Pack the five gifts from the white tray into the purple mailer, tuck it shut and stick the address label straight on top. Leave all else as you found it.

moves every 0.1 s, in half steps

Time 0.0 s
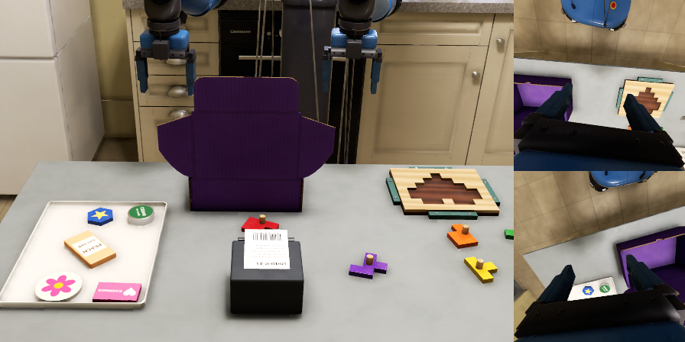C530 R454635578500600500599500490094e474597653 L554635582500600500599500490094e581601653

L500500500500500500460
R489508495500502500500 L519502512496502501460
R473520487500506500500 L547506531487506502460
R458530481500510500500 L571508549480510504500
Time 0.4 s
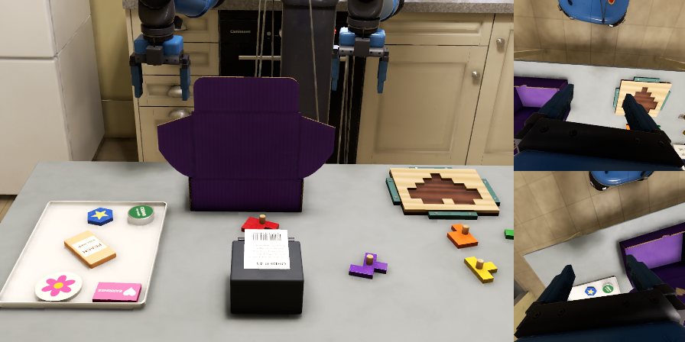C530 R449639576500600500599500487094e472596652 L560636586498600493599501487083e584603659

R449536476500512500500 L584510559475512505460
R447538475500514500500 L589510563475512505460
R446538473497514501500 L591510564476512503463
R448538473497512501500 L585510558476512503500
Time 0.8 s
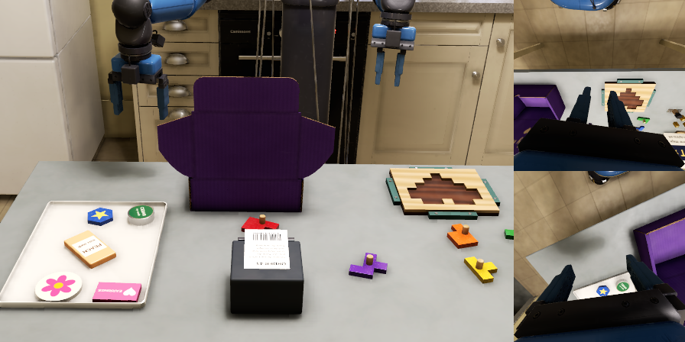C530 R438647570500600500597500477094e467592646 L580638600493597475597501477025e592606686

R453534477500510500500 L573508550478510504500
R469522484500508500500 L548504534485506502500
R487510494 L521502513
R498502499
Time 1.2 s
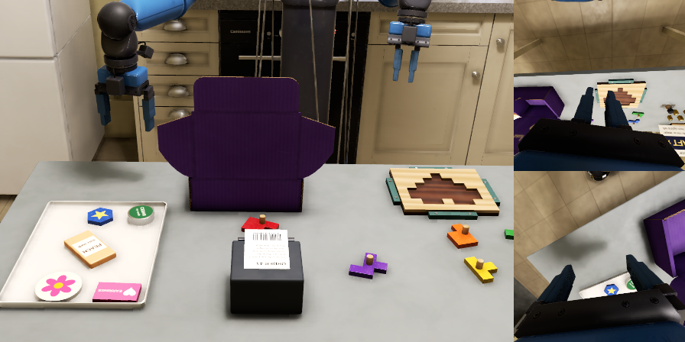C530 R432651568500600500596500472094e463588641 L589639605490594467596500473024e589603702

L501502498
hold
hold
R500500500
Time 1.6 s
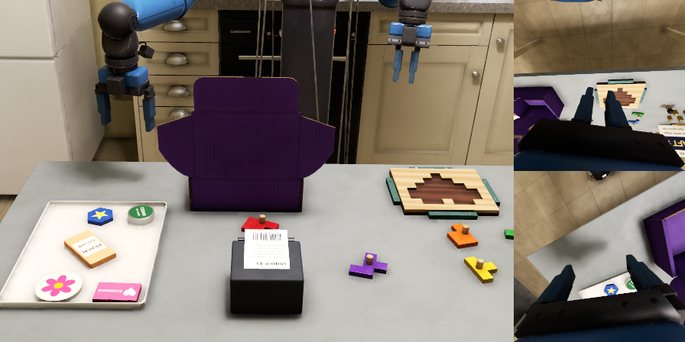C530 R432651568500600500596500472094e463589641 L589639605491594467596500473024e590603702

R500512500e500512500 L499510502e500512500
R500528500e500530500 L500528500e500530500
R500542500e501542503 L500542500e500542500
R500544500e500544500 L501546498e500544500
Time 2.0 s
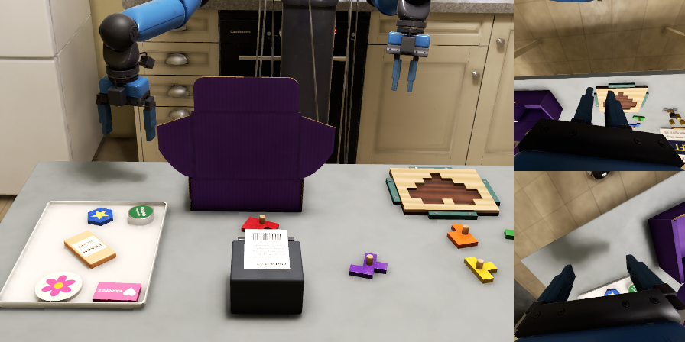C530 R432659568500600500596500472094e463594641 L589646605491594467596500473024e590609702

R500540500e500544500 L500542500e500542500
R500528500e500534500 L500528500e501534498
hold
hold
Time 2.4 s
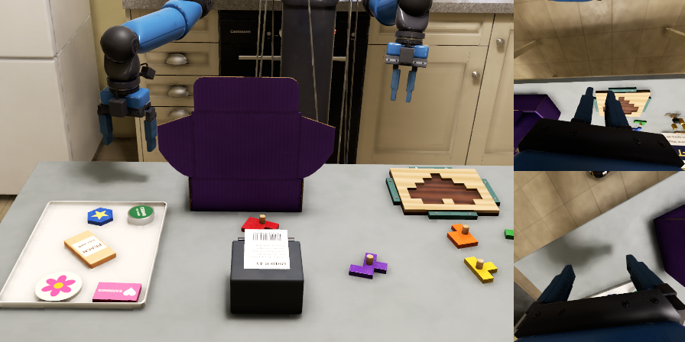C530 R432663568500600500596500472094e463601641 L589651605491594467596500473024e590616702

hold
hold
hold
hold
B503498501
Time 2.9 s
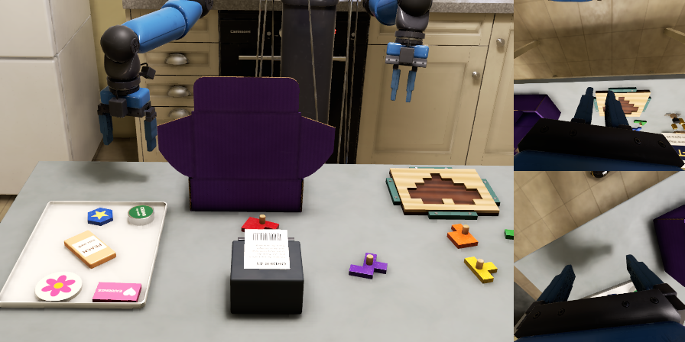C530 R432663568500600500596500472094e463601641 L589651605491594467596500473024e590615702

B507495504
B511491506
B515487508
B519484510
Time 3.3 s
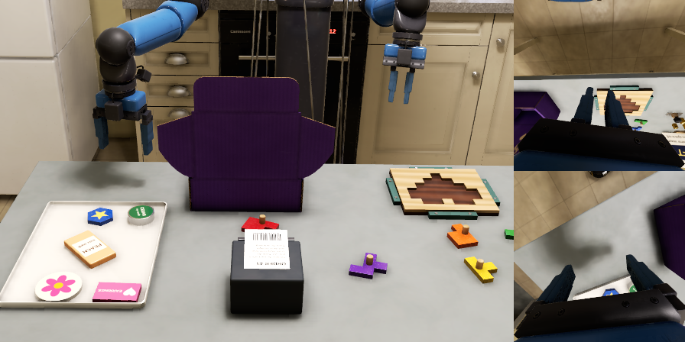C530 R430663561500600500597500474094e460601636 L586651602491594467597500475024e586615699

B523481512
B527479514
B530477516
B532475517
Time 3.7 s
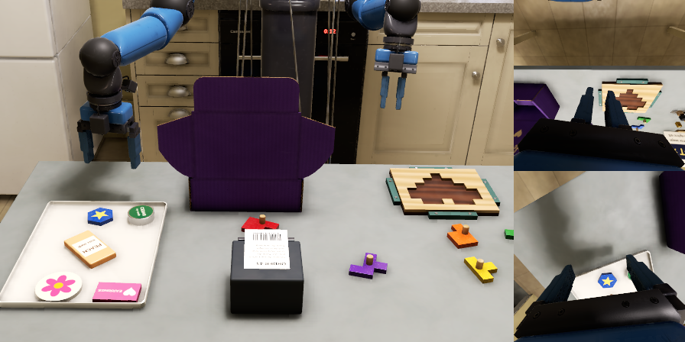C530 R426663545500600500598500479094e453601622 L580651592493594466598500480024e576615690

B534473518
B536471519
B537470520
B538470520
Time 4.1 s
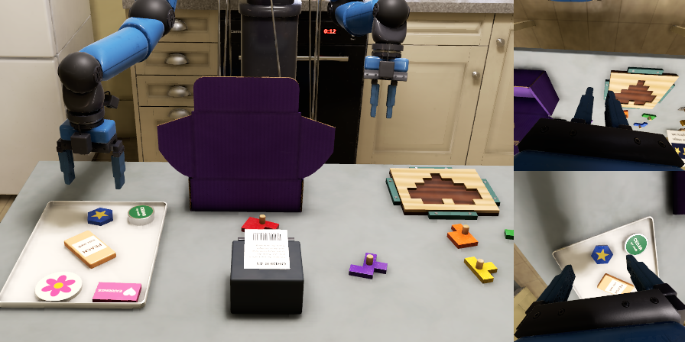C530 R421663523500600500599500485094e444601603 L572651580495594466599500485024e562615678

B538470521
B538470521
B538470520
B537471519
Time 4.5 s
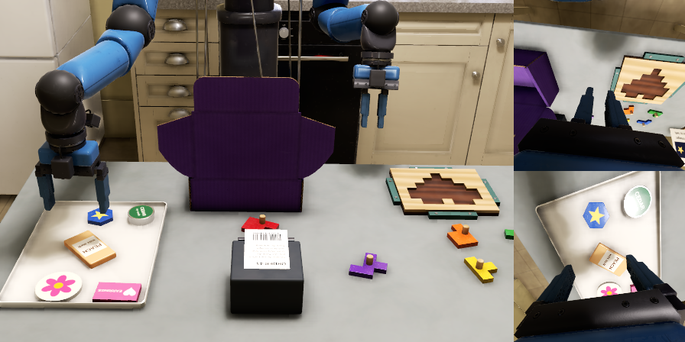C530 R418663500500600500600500491094e436601581 L565651567497594466600500492024e549615664

B534472518
B532474517
B529476516
B527479514
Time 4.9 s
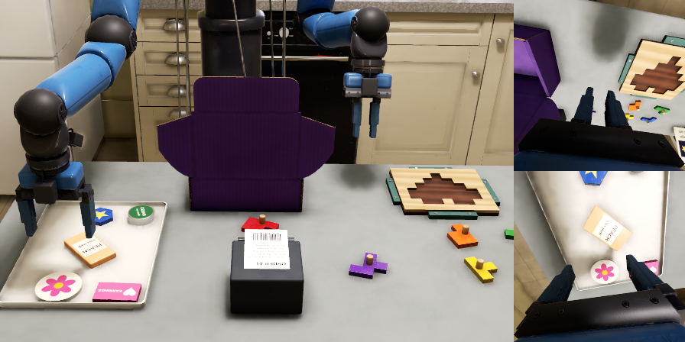C530 R416664481500600500600500496094e429601562 L559651555499594466600500497024e538615651

B523482512
B520485511
B516487509
B512490506
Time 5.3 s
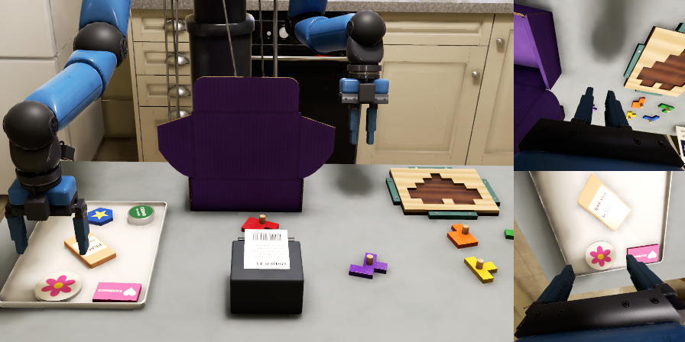C530 R416664470500600500600500499094e426601550 L557651548500594466600500500024e532615643

B507494504
hold
hold
hold
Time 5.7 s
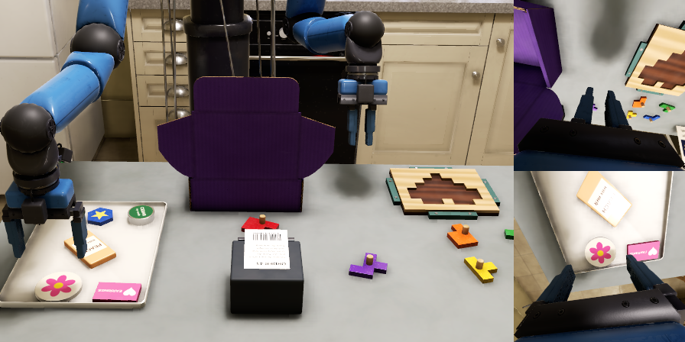C530 R416663469500600500600500499094e426601548 L557651548500594466600500500024e531615641

hold
hold
hold
hold
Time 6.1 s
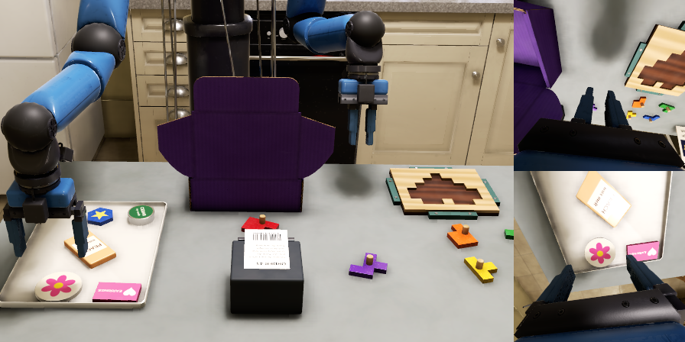C530 R416663469500600500600500499094e426601548 L557651548500594466600500500024e531615641

hold
hold
R502524501
R501552498
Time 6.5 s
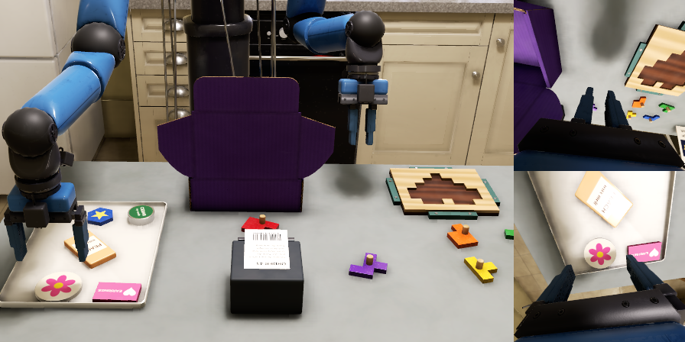C530 R416667469500600500600500499094e426600548 L557651548500594466600500500024e531615641

R501564496
R501562496
R501546498
R500530500
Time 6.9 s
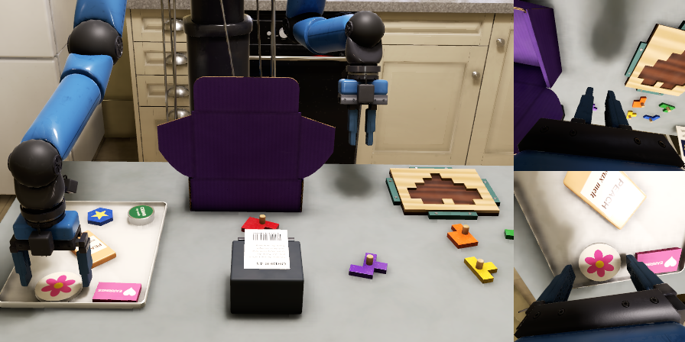C530 R417679468500600501600500499094e426598544 L557651547500594466600500500024e531615641

R500520500
R500518500
R500512500
hold
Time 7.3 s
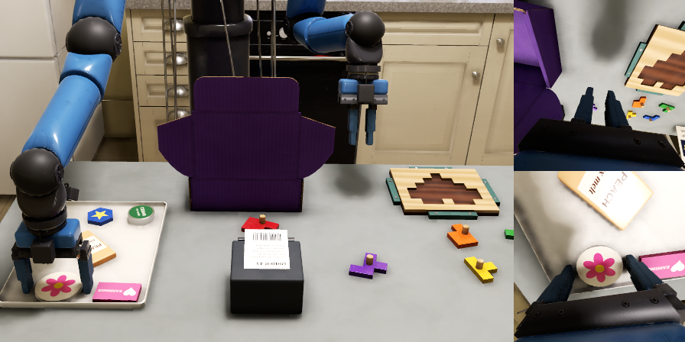C530 R417683468500600500600500499094e425596542 L557651548500594466600500500024e531615641

hold
hold
R499498502500500500481
hold
